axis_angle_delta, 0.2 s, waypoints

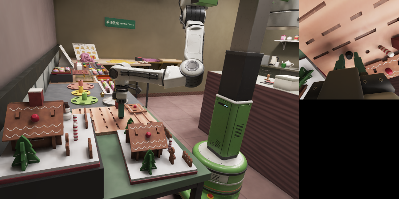R 701 15 29, 0 0 -100, -27 -96 0, 30. Base. Camera 927 888 404, -38 -87 -31, -92 38 7

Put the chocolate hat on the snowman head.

position: -0.1 0.1 -1.1
base: 0.0 0.0 0.0
